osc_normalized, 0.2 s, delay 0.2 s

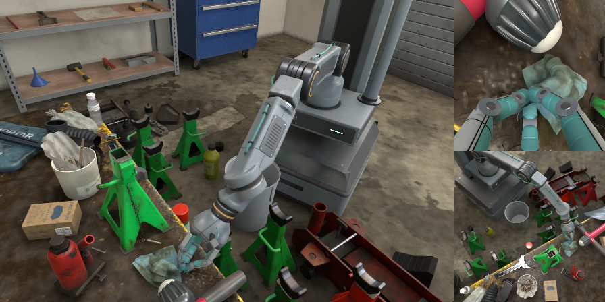R 881 -10 308, 61 -23 -75, -12 -97 20, 0, tips 0 -6 148, 7 2 149, -8 5 149. Camera 1205 296 980, -68 -43 -60, -56 83 4

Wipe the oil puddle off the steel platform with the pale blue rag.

[0.000, 0.000, 0.000, 0.000, 0.000, 0.000, 0.98, 0.000, 0.000, 0.000, 0.000, 0.000, 0.000, 0.000, 0.000, 0.000]
